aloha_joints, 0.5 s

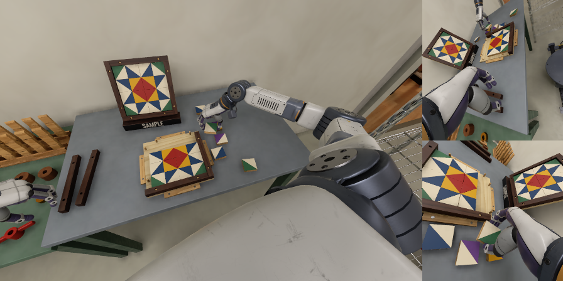R joints 29 61 -37 95 84 -56 -33, 532 -330 871, 0 0 -100, 67 74 0, 49, tips 15 14 124, 23 78 125, 6 78 125, -11 43 56, -22 42 51. L joints 65 70 -72 106 107 -60 -48, 479 270 961, 0 1 -100, -26 97 1, 38, tips 15 -20 125, 24 -74 125, 6 -73 125, -10 -40 66, -21 -39 59. Torso joints 728. Base. Head -35 52. Camera 112 -42 1432, 50 -35 -79, -57 -82 0
[1.136, 1.226, -1.258, 1.847, 1.868, -1.051, -0.846, 0.40, 0.015, -0.020, 0.125, 0.024, -0.074, 0.125, 0.006, -0.073, 0.125, -0.010, -0.040, 0.066, -0.021, -0.039, 0.059, 0.507, 1.066, -0.639, 1.659, 1.459, -0.976, -0.570, 0.51, 0.015, 0.014, 0.124, 0.023, 0.078, 0.125, 0.006, 0.078, 0.125, -0.011, 0.043, 0.056, -0.022, 0.042, 0.051, 0.728, 0.000, 0.000, 0.000, -0.603, 0.915]

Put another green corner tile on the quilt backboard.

[1.136, 1.226, -1.258, 1.848, 1.868, -1.050, -0.845, 0.40, 0.015, -0.020, 0.125, 0.024, -0.074, 0.125, 0.006, -0.073, 0.125, -0.010, -0.040, 0.066, -0.021, -0.039, 0.060, 0.701, 0.788, -0.751, 1.531, 1.422, -1.150, -0.755, 0.36, 0.015, 0.027, 0.122, 0.023, 0.071, 0.124, 0.007, 0.071, 0.123, -0.011, 0.044, 0.055, -0.022, 0.042, 0.051, 0.728, 0.000, 0.000, 0.000, -0.601, 0.916]
